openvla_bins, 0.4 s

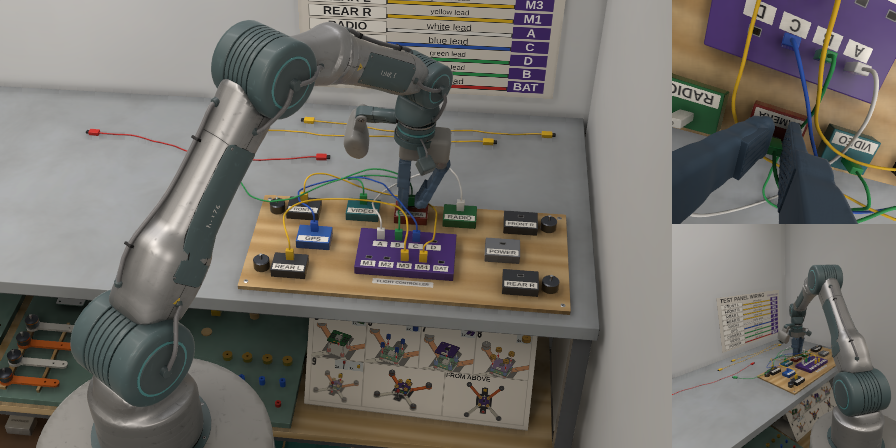R 125 -40 1790, -4 76 64, -99 -9 5, 11. Base. Camera 1964, -3 -76 -65

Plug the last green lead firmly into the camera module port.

126 140 135 123 126 131 1 128 128 128
